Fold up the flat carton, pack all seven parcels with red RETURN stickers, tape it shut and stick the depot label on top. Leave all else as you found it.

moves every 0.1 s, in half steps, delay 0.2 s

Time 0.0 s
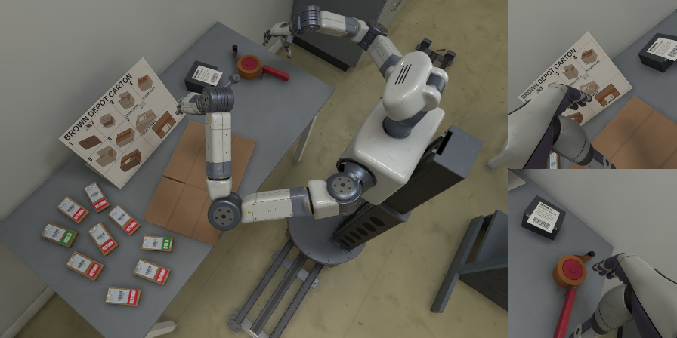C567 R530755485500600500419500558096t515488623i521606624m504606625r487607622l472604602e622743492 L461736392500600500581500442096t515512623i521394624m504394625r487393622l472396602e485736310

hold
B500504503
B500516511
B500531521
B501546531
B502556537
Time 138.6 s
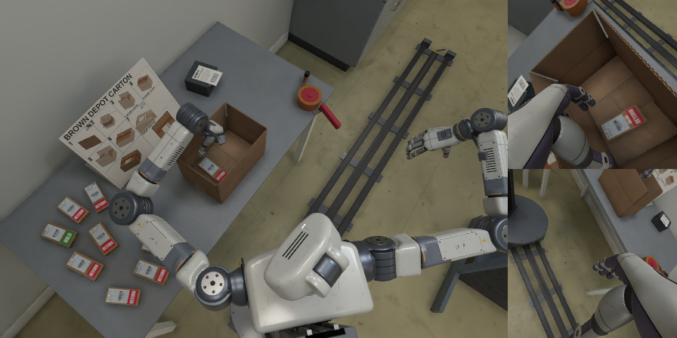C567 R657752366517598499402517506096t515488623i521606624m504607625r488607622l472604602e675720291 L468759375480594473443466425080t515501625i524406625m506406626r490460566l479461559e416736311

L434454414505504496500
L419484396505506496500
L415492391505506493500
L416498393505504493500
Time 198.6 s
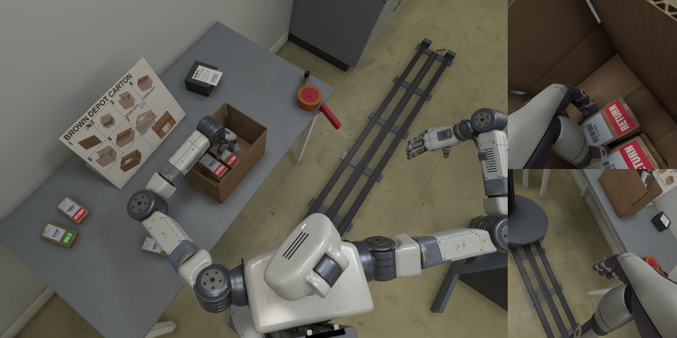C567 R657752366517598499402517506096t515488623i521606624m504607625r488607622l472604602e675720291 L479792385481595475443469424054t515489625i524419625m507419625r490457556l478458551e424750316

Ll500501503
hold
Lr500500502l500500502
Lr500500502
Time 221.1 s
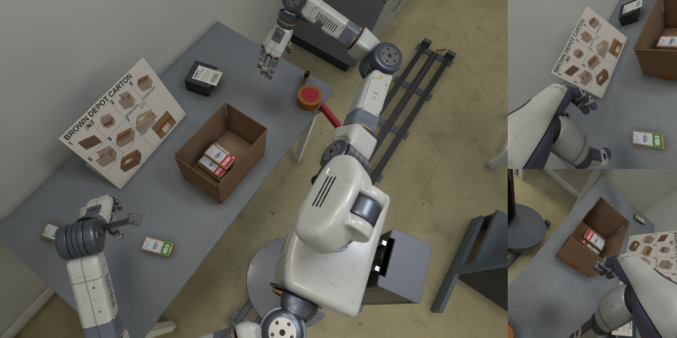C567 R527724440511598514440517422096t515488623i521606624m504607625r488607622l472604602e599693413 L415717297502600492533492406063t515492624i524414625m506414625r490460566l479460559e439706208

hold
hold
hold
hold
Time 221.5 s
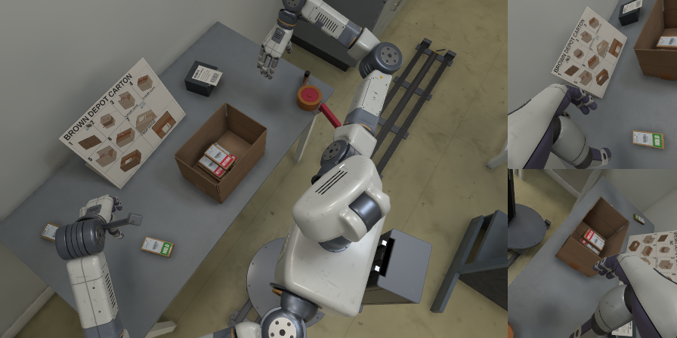C567 R527724440511598514440517422096t515488623i521606624m504607625r488607622l472604602e599693413 L415717297502600492533492406063t515492624i524414625m506414625r490460566l479460559e439706208

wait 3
Lt510494501i500493499m500498501
Lt537476497i501480497m500487501r500501510l500501503
Lt553451482i502458485m499458495r497481544l498497524
Lt543433464i502456478m498448487r492432551l490468544
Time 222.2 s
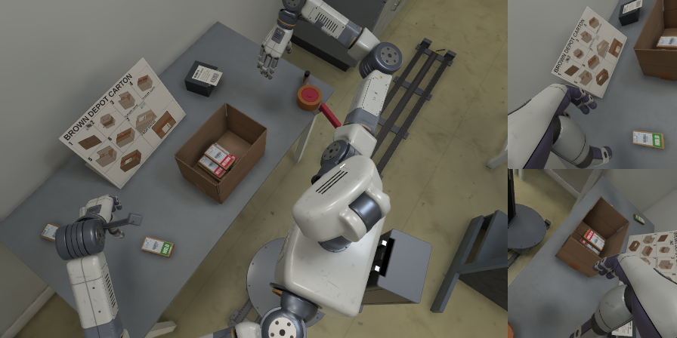C567 R527724440511598514440517422096t515488623i521606624m504607625r488607622l472604602e599693413 L415717297502600492533492406063t522489625i524410625m506412625r490460566l479460559e439706208

Lt507428454m498452478r493400520l484429531
Lt484448464i500486489m499478486r496420492l483421500
Lt487475481i500492492m499490491r500463482
Lt493492493i500495494m500495494r500490492l497481485
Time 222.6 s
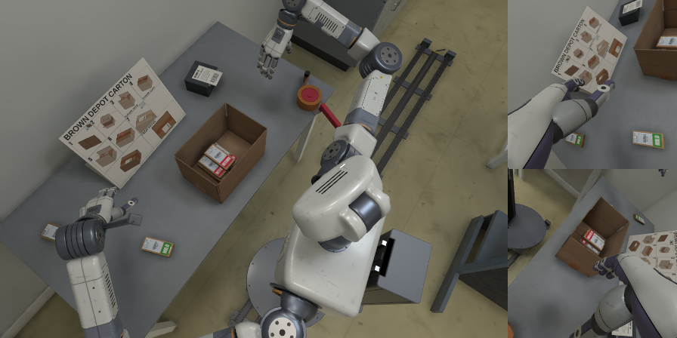C567 R527724440511598514440517422096t515488623i521606624m504607625r488607622l472604602e599693413 L415717297502600492533492406038t571412585i526363604m505354610r482380616l467411605e439706208

Lt496497498r500493493
Rt500499500i500503499 Lt496498500m500497497l499499498
Rt501492496i500510495m500506497r500503499l500501499 Lt497499501r500496496
Rt500484491i500516490m500514491r500509495l499506496 Lt499500502
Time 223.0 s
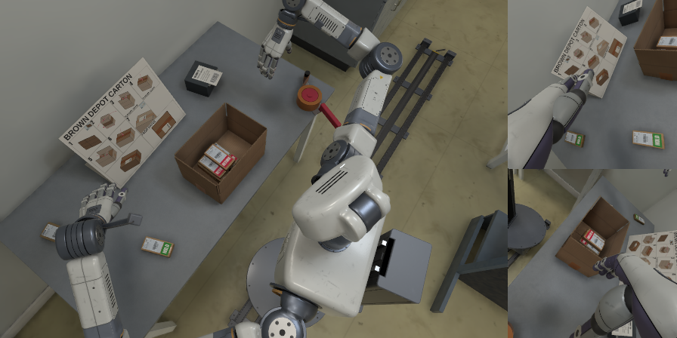C567 R527724439511598514440517422096t515487623i521606624m504607625r488607622l472604602e599693413 L415717297502600492533492406029t557396573i526357597m504347602r483358600l460378586e439706208

Rt502480487i500519486m500516489r500518488l498514490
Rt501484487m500516487r500519485l498517486
Rt499491492i500509492m500511491r500513489l498515485
Rt499496496m500507494r500508493l499509490
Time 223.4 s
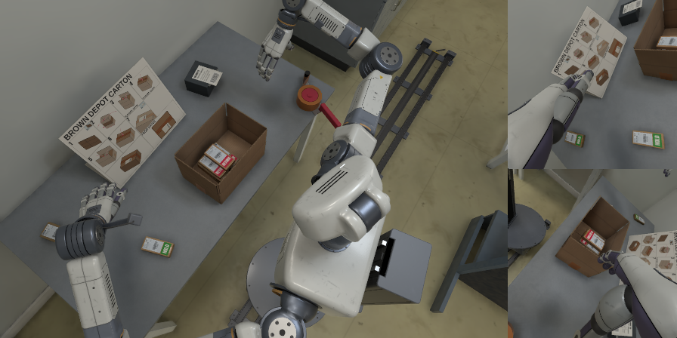C567 R527724440511598514440517422096t516469612i521624612m504621616r488620614l471613596e599693413 L415717297502600492533492406029t556396574i526357597m504346602r483355597l460377585e439706208

Rt499499498
Rr500502499l499503496
R488506492496500502500 L506512505500508500500
R472516484490500505500 L517530514498520499500
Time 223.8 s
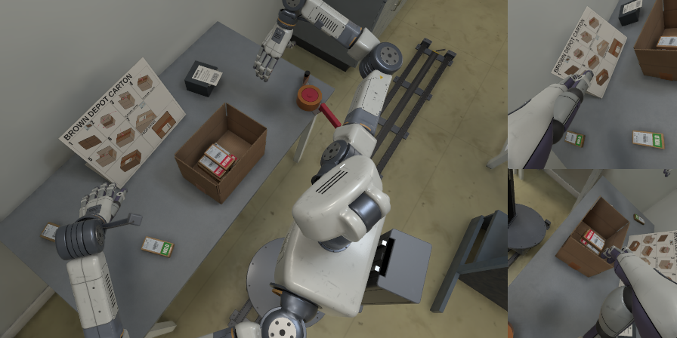C567 R527724440511598514440517422096t515464606i521630607m504630608r488631604l470623586e599693413 L415717297502600492533492406029t556396574i526357597m504346602r483355597l460377585e439706208

R448530472481502510500 L529552525497536500500
R432542463476502513500 L538568532496546499500
R419550450467502517500 L547582540494556500500
R417554440465502520500 L553590545494562500500
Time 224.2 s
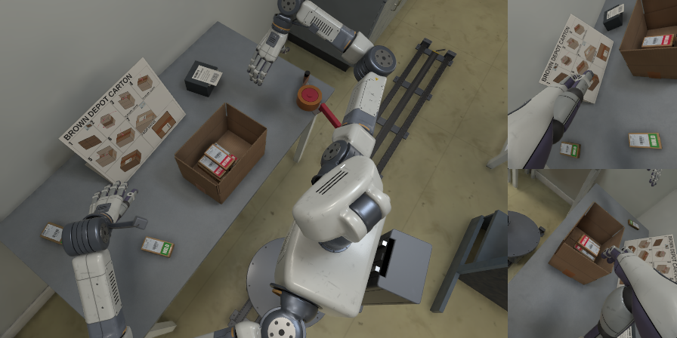C567 R520728435506600505439508421096t515464606i521630607m504630608r488631604l470623585e597698414 L419724300501600490516490402029t556396574i526357597m504346602r483355597l460377585e439709209

R416558432464502524500 L556594545494564500500
R419560426465502528500 L559596545494566500500
R423560424468500531500 L557594544494562500500
R430558428474498530500 L553588543494556500500
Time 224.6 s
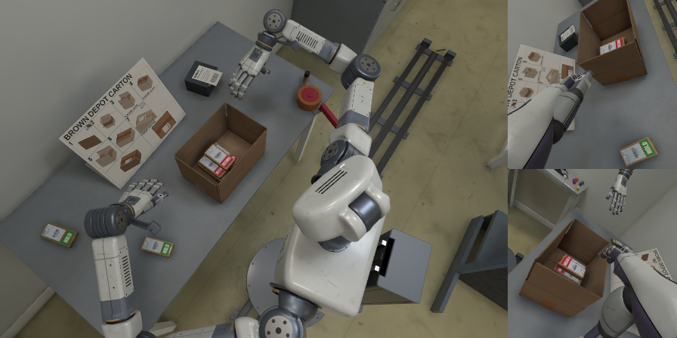C567 R503739422492598482439481423096t515464606i521630607m504630608r488631605l470623585e590709416 L429742308496599487475486404029t556396574i526357597m504346602r483355597l460377585e439717217

R442556435481498526500 L544578538496542502500
R454552446487500518500 L535564533499528502500e504522535
R469542463 L523548525
R480534475497500503500 L516534519500504500500
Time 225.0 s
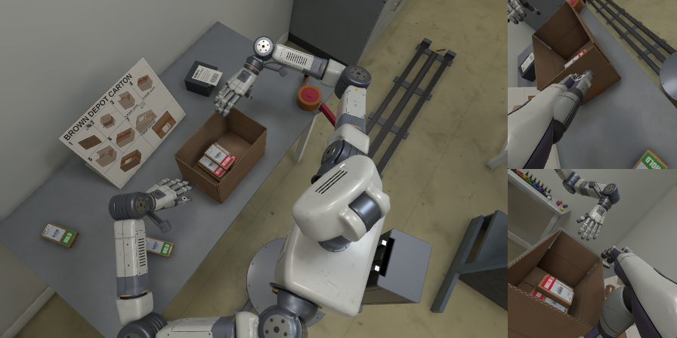C567 R490750408475591466445458428096t515464606i521630607m504630608r488631605l470623585e587720415 L439758317490598486443483419029t556396574i526357597m504346602r483355597l460377585e439726227

R490520487 L509520511
L503508505
R500500500
hold
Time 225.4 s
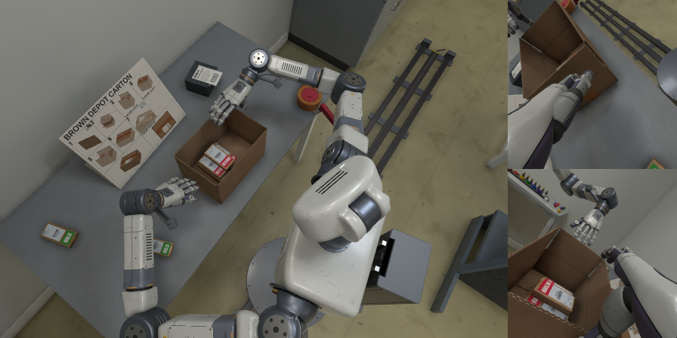C567 R486756403473589464446455429096t515464606i521630607m504630608r488631605l470623585e585727414 L442765320490598486440482422029t556396574i526357597m504346602r483355597l460377585e440728231

R500500500
R497502497 L500500503
R489508488 L508500512
R481512476 L516500524
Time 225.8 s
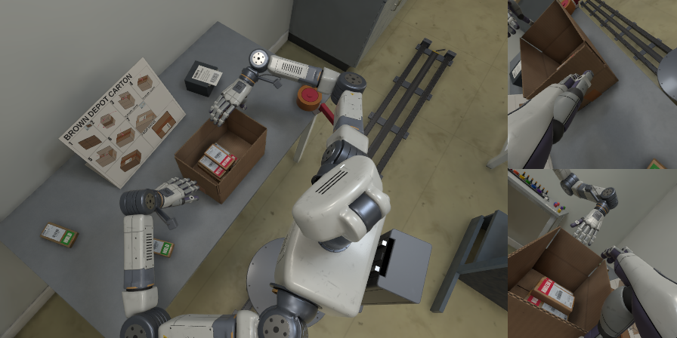C567 R486756403473589464446455429096t515464606i521630607m504630608r488631605l470623585e585727414 L442765320490598486441483421029t556396574i526357597m504346602r483355597l460377585e440728231

R475514468e488512498 L522498532499500502500
R473514464 L526500538497500503500
R468516460 L530502542493500505500
R467522456 L535510545492500506500
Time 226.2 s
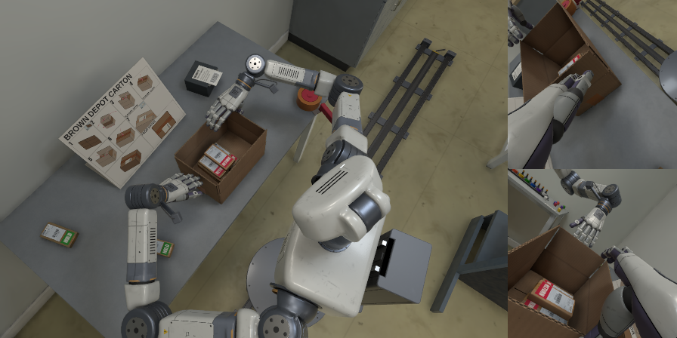C567 R482758398473589464446455429096t515463606i521630607m504630608r488631605l470623585e583729413 L445764325489598485441482421029t556396574i526357597m504347602r483355597l460377585e440729234

R467532456t500501501 L535518548491500508500
R468540460 L532528546488500508500
R475548468 L527534539484500513500m500498497
R480554475 L524534534480500514500m500498497
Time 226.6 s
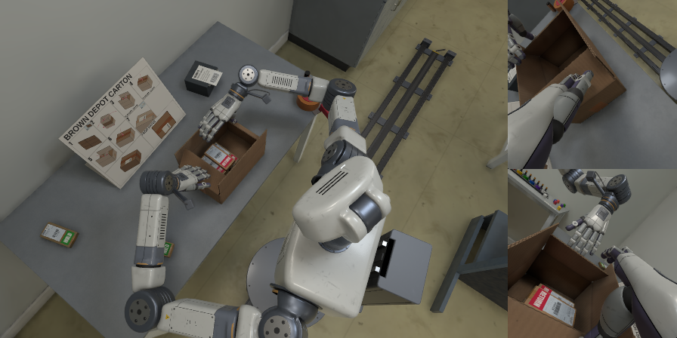C567 R476763390473590464446456428096t515463606i521630607m504630608r488631605l470623585e579733413 L451766333485597481442476422029t556396574i526357597m504348603r483355597l460377585e441728244

R486556483 L520532525479502516500
R491552492 L514528517479502516500
R496542499 L508524512480500514500
R500530503t499501501 L503514505482500511500m501500500
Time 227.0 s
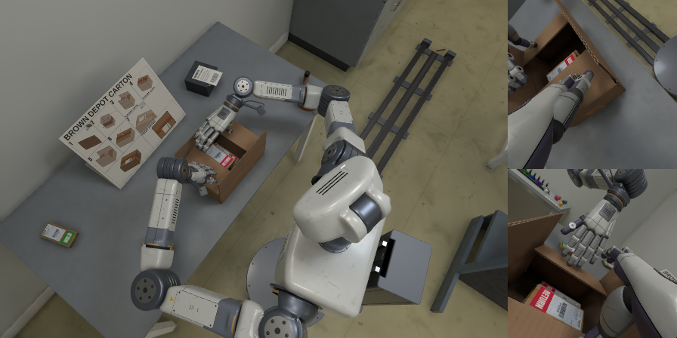C567 R472772385473590465446456428096t515463606i521630607m504630608r488631605l470623585e575739410 L455772338477592470445462426029t556396574i526357597m504346601r483355597l460377585e443727255

R500520503500500500500 L498498499
R500514503501500498500 L492482491499500502500
R499512502505500497500 L489462482505500497500m501501501
R498510499507500495500 L487448476514500493500
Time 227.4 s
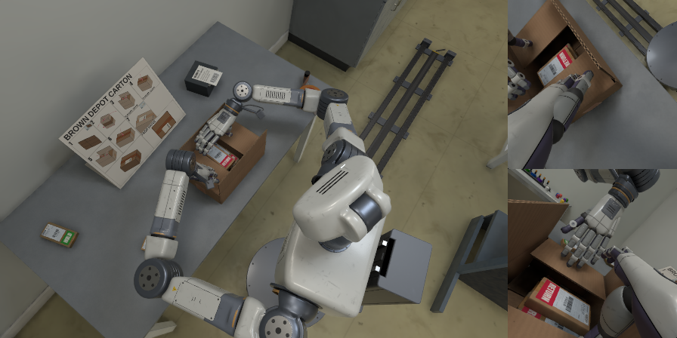C567 R472776385474590465446456428096t516464606i521630607m504630608r488631605l470624585e575742409 L456772339471588462447453430030t556396574i526357597m504345599r483355597l460377585e445725262

R498512499511500493500 L492442467526498491500m501501502
R498514499513500490500e491486508 L501446456543496489500m501501502e478512390
R497518497516500487500 L513454445560492491500m500501502
R496520499519500484500 L522464443573490491500
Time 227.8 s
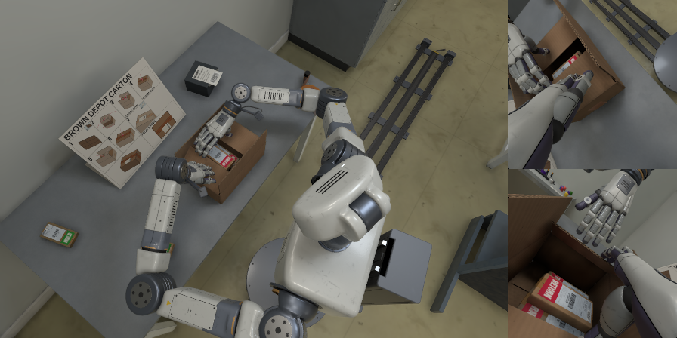C567 R472778385477593471444463426096t515464607i521630607m504631608r488631605l470624585e574741410 L454763334476594475446466423030t556396574i526357597m505345600r483355597l460377585e441724253

R497522497520500486500t498499499i500499500m500499501 L538484459575486493500
R498522499520500486500 L551506483568480495500
R499524502519500484500 L568528516559476498500
R500524503519500484500i500499501 L578542538554472498500
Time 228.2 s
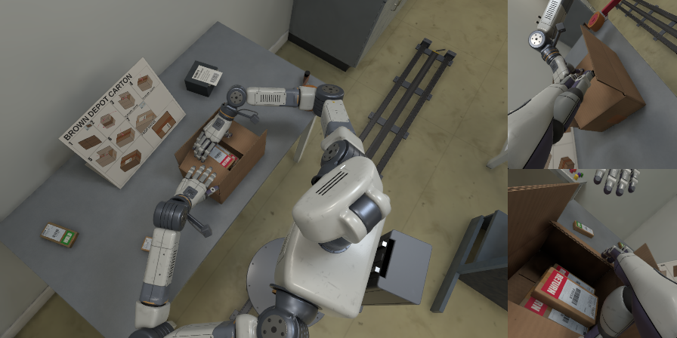C567 R471781384486598483441478422096t515464606i521630606m504631607r488631605l470624585e571739411 L460757326481596520452508413029t556396574i526357597m505347602r483355597l460377585e443734223

R500524503519500484500 L584550550552472500500
R500522503517500486500m500499502 L585550551554472498500
R500516503 L584550550552472500500
L576546543545472499500
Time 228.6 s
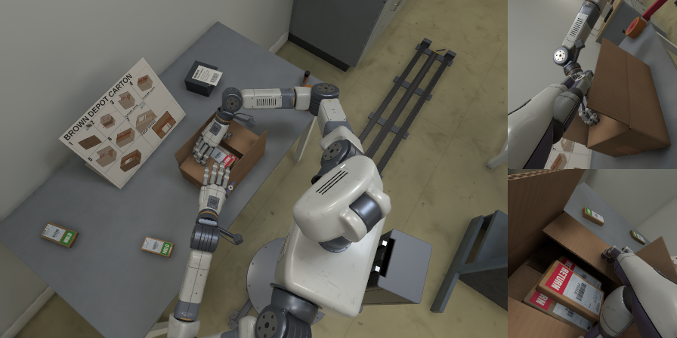C567 R471785384496600495439494421096t515464607i521629607m504631607r488631605l470624585e567738411 L475764334475583550468541415029t556396574i526357597m505347602r483355597l460377585e457755214

R503508505501498498500t499499500i500501500 L548530527527482502500
L518514513
Rm500498501
Rt498499499 L496504502
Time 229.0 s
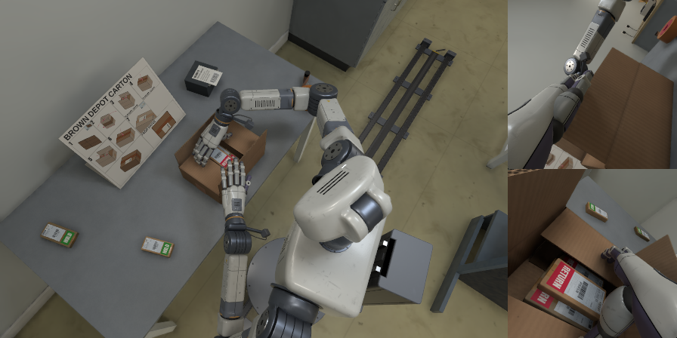C567 R472785384498600498439497420096t515464607i521630607m503632608r488631605l470624585e565738411 L487770342467568565481563424029t556396574i526357597m505347602r483355597l460377585e489778214

Rt498499499m500498501
Rt498500500
R502508504
L499502502
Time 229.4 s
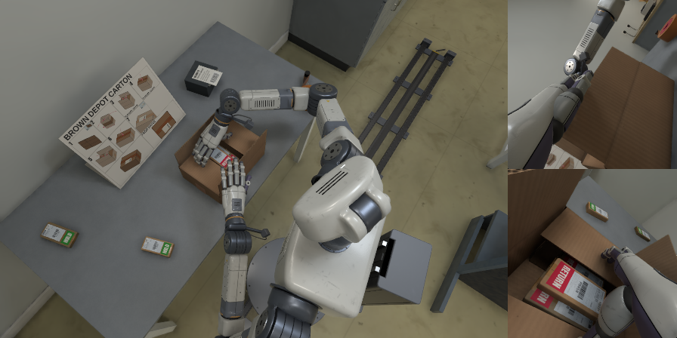C567 R471785384498600498440497420096t515463606i521630607m504631608r488631605l470624585e565738411 L487771342467568565480563424029t556396574i526357597m505347602r483355597l460377585e490778214

Rt498501500
Rt497501500m500498501
hold
Rm500497501
Rt498501500
L500508503
L500520503
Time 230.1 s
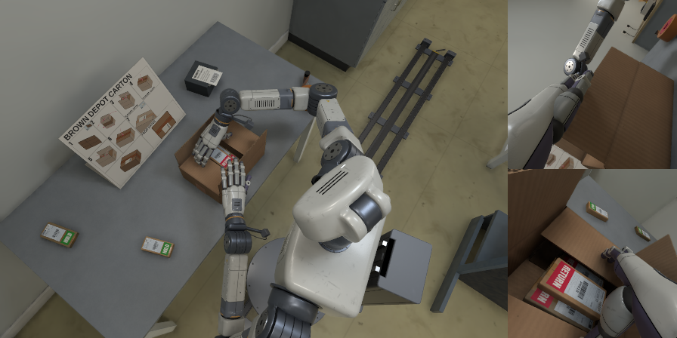C567 R471785384498600498439498420096t514463606i521630607m504631607r488631605l469624585e565738411 L487771342467568565480562424029t556396574i526357597m505347602r483355597l460377585e490778214

Rm501497503 L500532503
Rt499501501 L500534503
L499530504500498497500
L495524506
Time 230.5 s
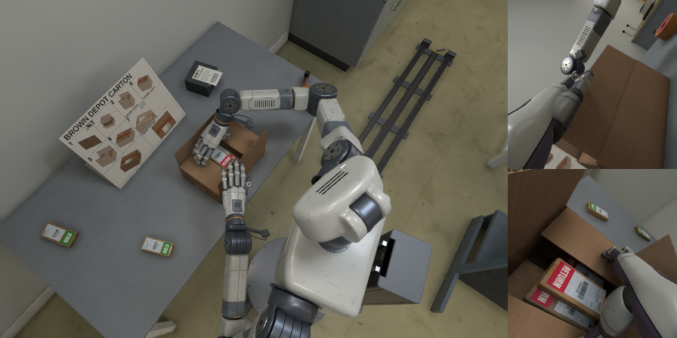C567 R471785384498600498439498420096t514463605i521630607m504631608r488631605l469624584e565738411 L487775342467568565480562424029t556396574i526357597m505347602r483355597l460377585e492779214

Rm500496502 L489518509498500496500m500499498
L484512513494500495500
Rm501496502 L479508516492500494500m501503503
L473508519491500492500
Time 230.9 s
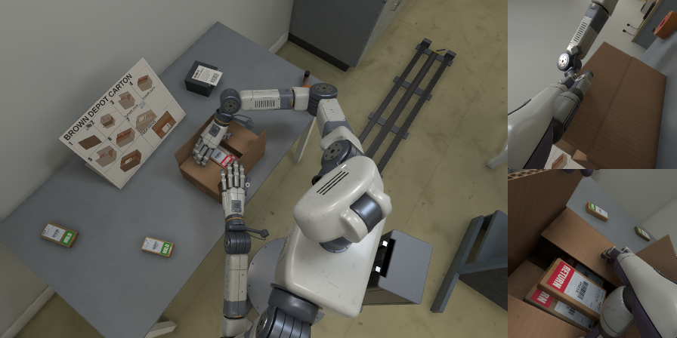C567 R471785384498600498439498421096t514463605i521630607m504631608r488631605l469624584e565738411 L486779343468569565482563425031t556396574i526357597m504343597r483355597l460377585e493779213

L471512522491500489500m501506507
Rt500501500 L468516522489498488500m501506508r499502502
L468518522488498487500m500506508
L469520521485498487500m499507508
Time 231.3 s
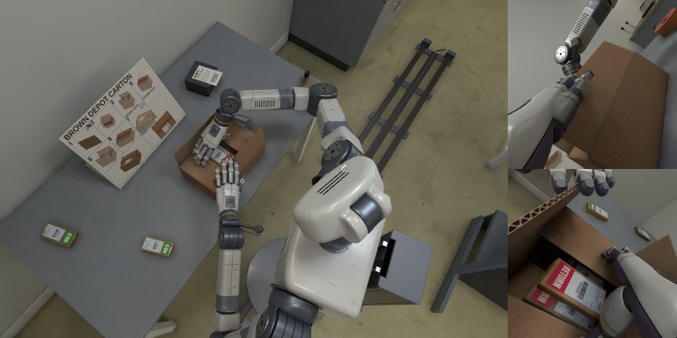C567 R471785384498600498439498420096t514463605i521630607m504631608r488631605l469624584e565738411 L482779346472573563485561422031t556396574i526357597m505343597r483354596l460377585e487778217

L472522521485500484500m499507508
Rt501500500 L474524518483500483500m499507508
L480520514486498486500
L488514508m500506507r500499500
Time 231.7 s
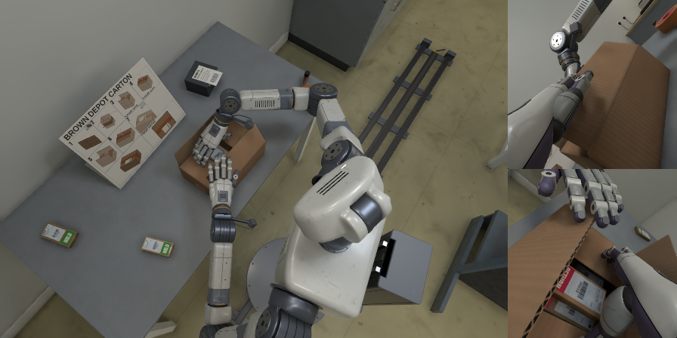C567 R471785384498600499439498420096t514464605i521630607m504631608r488631605l469624584e565738411 L477782350479579558490557419030t556396574i527357597m504345599r482356598l460377585e481775222

Li499500501m499506507
Lm499506507
hold
R503498505t500499500 Li499500500
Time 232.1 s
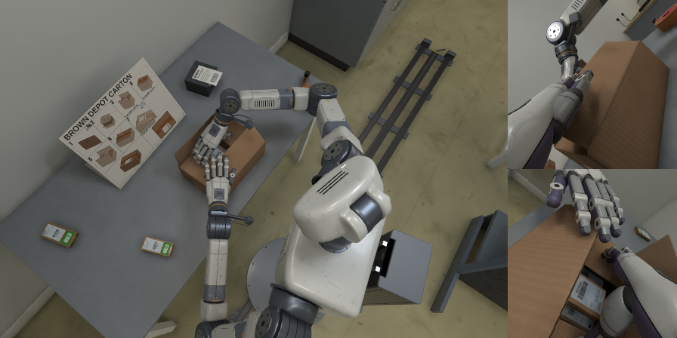C567 R471785384498600499440498420096t515463605i521630607m504630608r488631605l469624584e565738411 L476784351482582555492555417030t556396574i527356596m505346601r482355597l460377585e478774224

R505464512 L495508503496500499500
R510430522 L493508502494500498500
R520414535 L493508502
R532418546t500501500m500502499 L496508502494498495500
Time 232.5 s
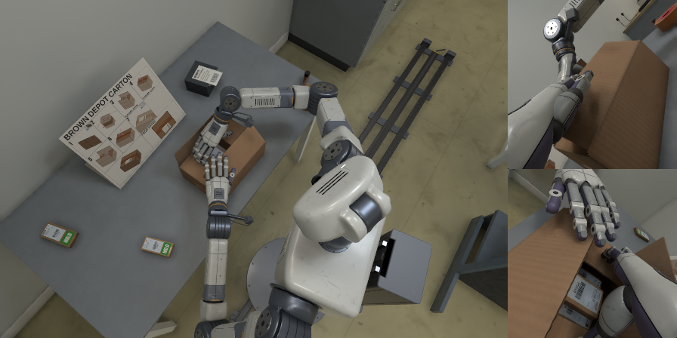C567 R472781385498600499440498420096t515463606i521630607m505628609r488631605l469624584e565737412 L476784351482582555492554416030t556396574i527356597m504347602r482355598l460377585e478774224

R547436556m499503498 L495510503494498495500
R559452560501500498500 L492512504491498495500i499500500
R572474551503500497500 L492516504488498492500
R581492537504500495500 L492520504485498490500
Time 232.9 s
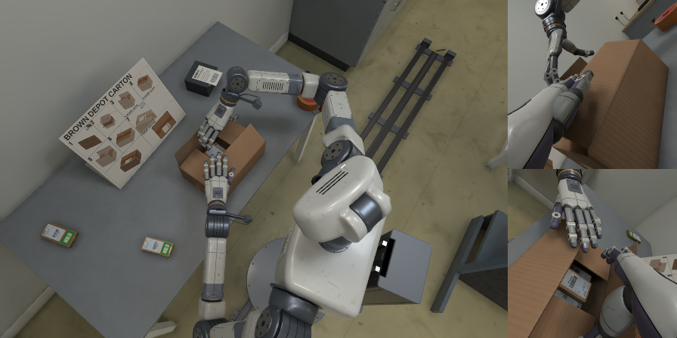C567 R479766394499600499440498420096t515464605i521630607m504630609r488631605l469624584e571729415 L475784351484583553493553415030t556396574i527356596m505347602r482355598l460377585e476773225

R588504523504500495500 L490524502482498487500i500500499
R589512513505500494500 L490526502479498485500
R590516508505500494500 L490528502477498483500
R583520507505500494500 L492532501479498485500i499502502
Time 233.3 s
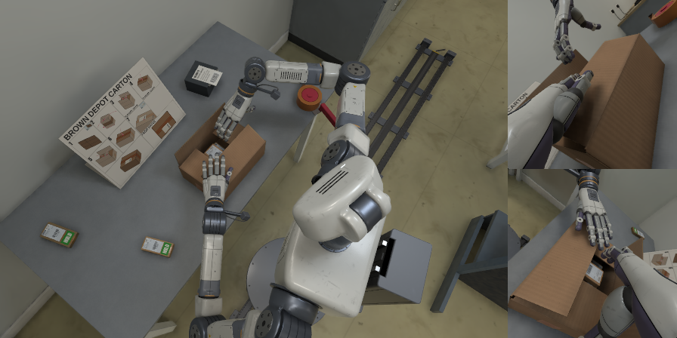C567 R496764401501600501440502420096t515464605i521630607m504630608r488631605l469624584e586717416 L474788352490588546497546411030t556396574i527355595m504347603r482355598l460377585e474772227

R566528506505500497500 L493534499479498488500i499502502m499504504
R543538505 L494534498482500490500m498503503
R521550503 L496524499487500494500i499503502
R506554502 Li499504505m499501501
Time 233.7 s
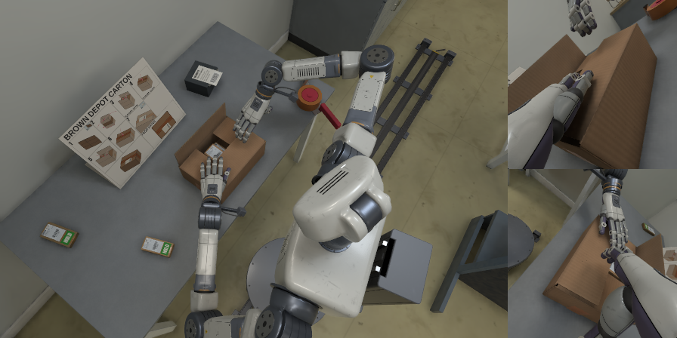C567 R511769402504600506440507420096t515464605i521630607m504630608r488631605l469624584e597697414 L474793352497594535501535406029t556396574i527355595m505349605r482355598l460377585e471770231

R499550502 Li498506506m499500501r501503503
R497542500 L496508499496498499500i498504505m499500500
R500534500 Li498504505m500501501r501502501
R500524500 L497510497m500501501r500499498
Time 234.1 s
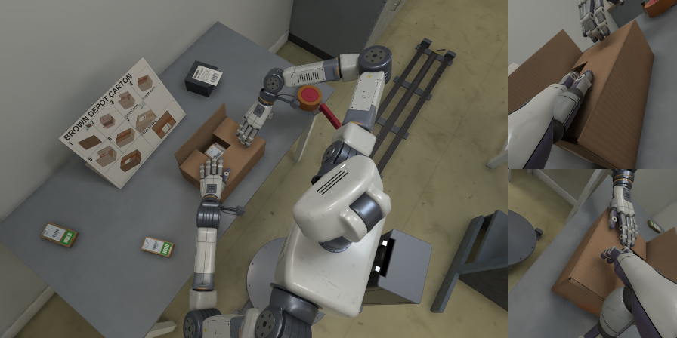C567 R513778403504600505440506420096t515464605i521630607m504630608r488631605l469624584e597697414 L474794352499594533501533406029t556396574i527356595m503348604r482355598l460377585e470769232

R499514502 Li498502503m501500500
Li498502503m501500499r500499499
Rm500499502 Li498504505
Lm501501499
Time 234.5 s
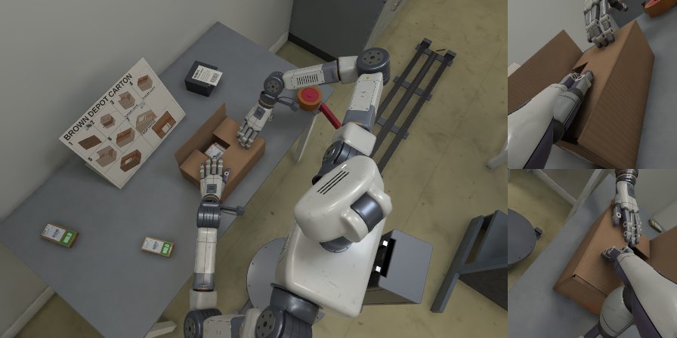C567 R513782403502600505440505420096t515464605i521630607m504631607r488631605l469624584e597700414 L474794352499594533501533406030t556396574i527355595m503347603r482355597l460377585e470769232

Lm501501499
Rm499499503 L497490497493500496500i497505505m502501499
L495456493491500492500m502501498
L492426494489498488500i497504505
L490408497492498485500i500499500m500499497
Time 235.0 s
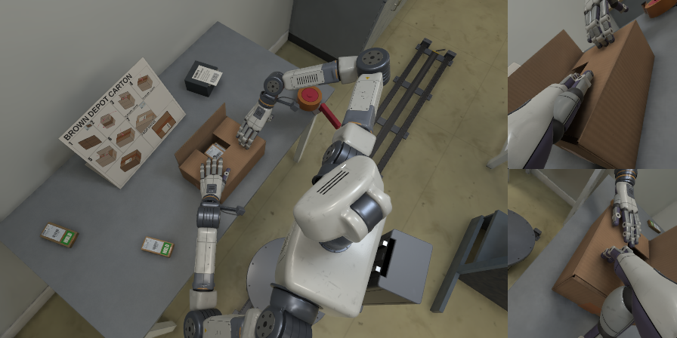C567 R512782403502600504440504420096t515464605i521630607m505631607r488631605l469624584e597700414 L474793351500594533502533406029t556396574i527357597m503348604r483355597l460377585e470769232

L482406503490500484500i502497497m499499500
Rm498499503 L472404511490500481500m499500502
L463408519488500480500m500500501
L456414521490500478500i501499499m500499499
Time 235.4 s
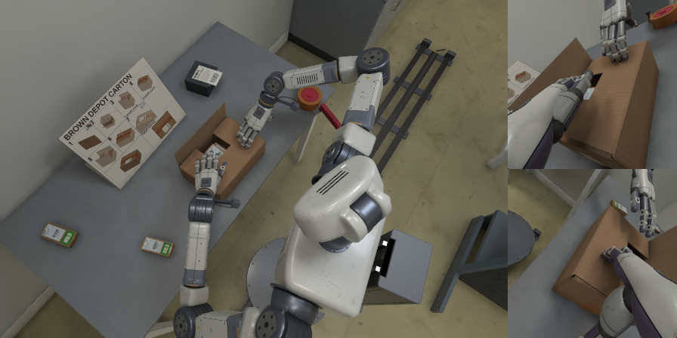C567 R512782403501600504440504420096t515464605i521630607m505631608r488631605l469624584e597700414 L472777350508596527505527404028t556396574i525359599m505347602r483355597l460377585e463763236

Rm497499502 L451436524490498478500
L445458527490498478500
L444482529490498478500
L444496529493500481500
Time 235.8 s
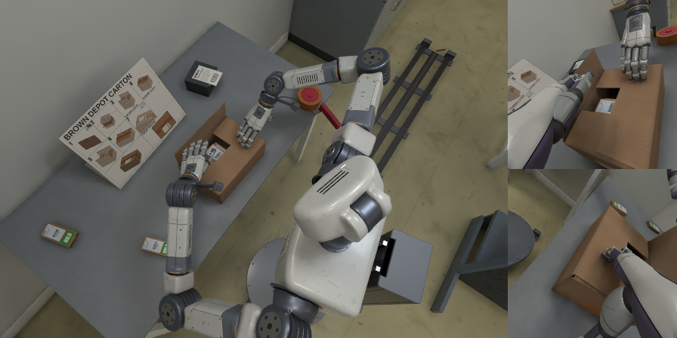C567 R512782403501600504440504420096t515464605i521630607m505631608r488631605l469624584e597700414 L465761353522596520508519402029t556396574i527357597m504347602r483355597l460377585e455753245

L455512522493500486500
Rm499497502 L473524514496500492500
Rm499496502 L489536507
L496540502500498500500
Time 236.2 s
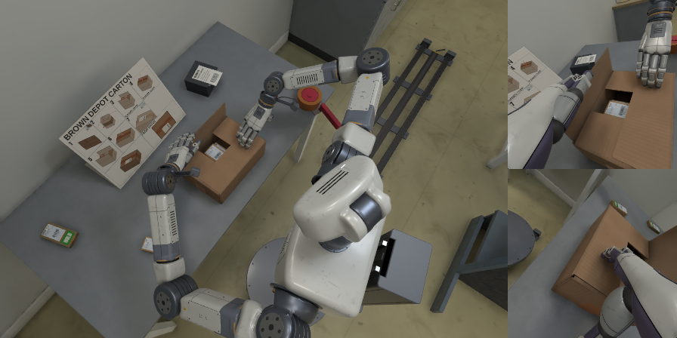C567 R512782403501600504440504420096t515464605i521630607m503632608r488631605l469624584e597700414 L455759358534593514511511401029t556396574i527357597m504347602r483355597l460377585e452747252

Rm499495503 L503536497
Rm500495503 L508530494500500503500
L516522490503500505500
Rm500494504 L523520483505500507500
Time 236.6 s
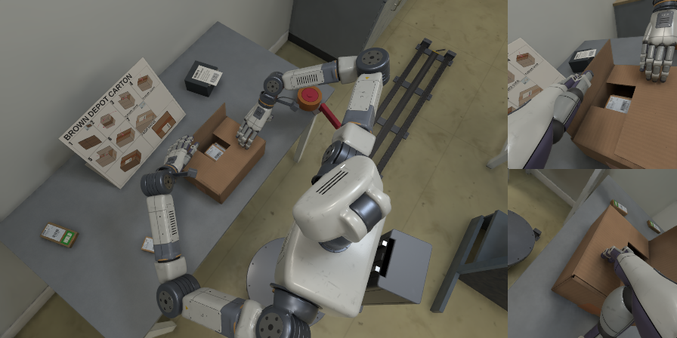C567 R512782403502600504440504420096t515464605i521630607m503632607r488631605l469624584e597700414 L454765359535593514511510401029t556396574i527357597m504347602r483355597l460377585e454750252

L531522476506500508500i499500500m500503503
Rm501494504 L536526473505500510500m500503504
L539532473507502514500
Rm501493505 L536538473508502515500m501503505
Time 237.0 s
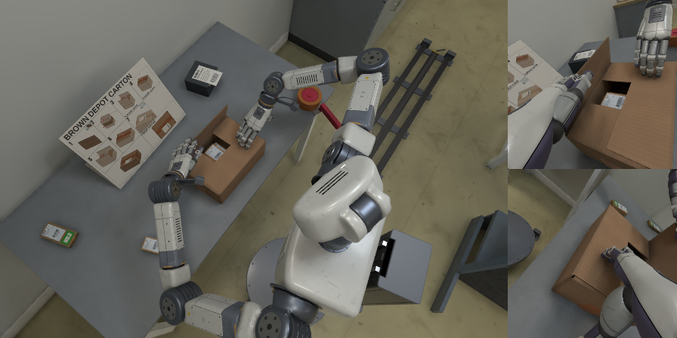C567 R512782402502600504440504420096t515464605i521630607m503632607r488631605l469624584e597700414 L458768356531593518511515402031t556396574i527356597m504343597r483355597l460377585e456754247

L535544474510502516500m501505507r500501501
L532548478510500516500m502508510
Rm501493504 L528552479509502518500m502510512
Rm501492504 L524556481506502518500m502510511
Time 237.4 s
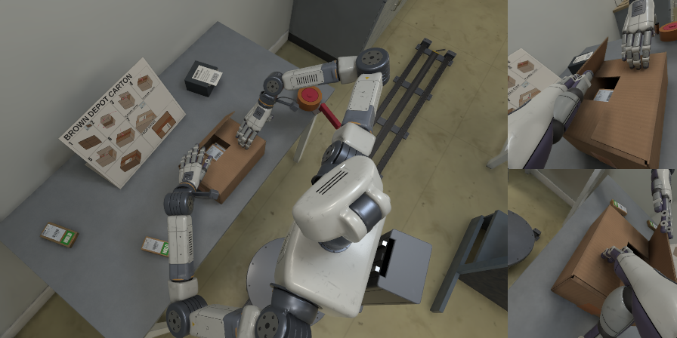C567 R512782402502600504440504420096t515464605i521630607m503632608r488631605l469624584e597700414 L464774351522594525510524403032t556396574i526356597m504341595r482355597l460377585e460760238

L519558484504502520500
L513562488502502520500m501508509
L509566489500502518500m501508509
Rm501492505 L506570492497502516500m501509509r500500501
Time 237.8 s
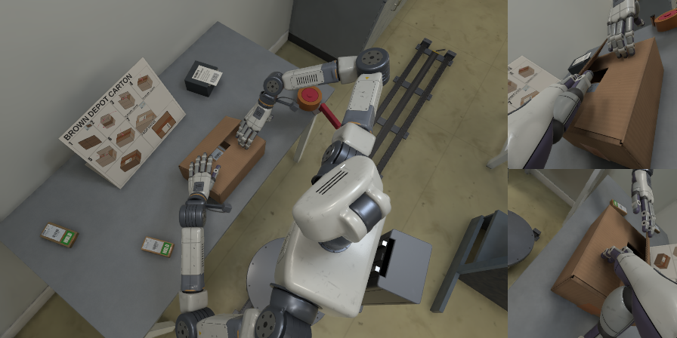C567 R512782402502600504439504421096t515464605i521630607m504631607r488631605l469624584e597700414 L468784348510594532506531405030t556396574i526356597m504345600r482356597l460377585e466766231

L504558495r500501501
L501534498m501508508r500500501
Rm501491505 L501522496494500500500i501501501m502509510
L501518498492500501500m502509510
